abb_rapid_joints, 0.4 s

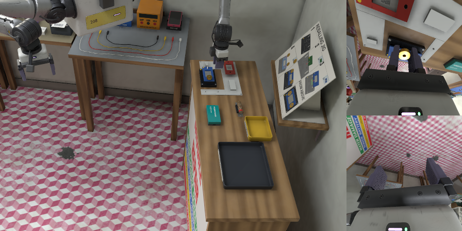R joints -18 111 30 109 112 -91 -138, 416 -445 299, 4 2 -100, -24 -97 -3, 94. L joints 114 55 -133 101 -80 66 105, 516 364 84, 0 0 -100, 91 -41 0, 24. Torso joints 315. Base. Camera 1622 -723 1262, -56 43 -71, 56 83 5
T_ROB_R: MoveAbsJ [-17.9,110.9,30.0,109.4,112.5,-90.8,-137.7], vmax, fine, tool0;
T_ROB_R: g_MoveTo 94.0;
T_ROB_L: MoveAbsJ [114.3,54.7,-132.9,101.0,-80.1,65.7,105.0], vmax, fine, tool0;
T_ROB_L: g_MoveTo 24.3;
Set_torso [315.4];
Set_base [0.0,0.0,0.0];

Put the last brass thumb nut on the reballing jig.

T_ROB_R: MoveAbsJ [-17.9,111.0,30.0,109.3,112.5,-90.8,-137.7], vmax, fine, tool0;
T_ROB_L: MoveAbsJ [107.9,59.9,-123.8,110.9,-88.0,70.1,143.9], vmax, fine, tool0;
T_ROB_L: g_MoveTo 13.2;
Set_base [0.0,0.1,0.0];
